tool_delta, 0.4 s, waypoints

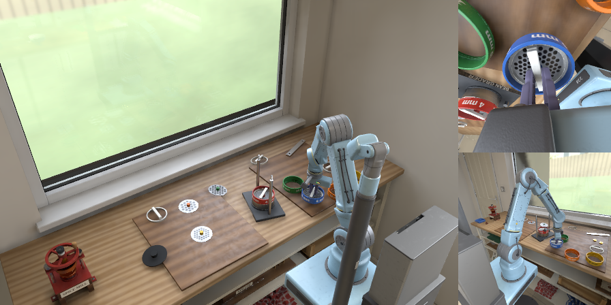R 370 1165 1402, -1 100 -1, 90 0 -43, 10. Base. Camera 1241, 0 56 83, 100 1 0

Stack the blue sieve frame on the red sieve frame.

R480460435500500500490 B500500500
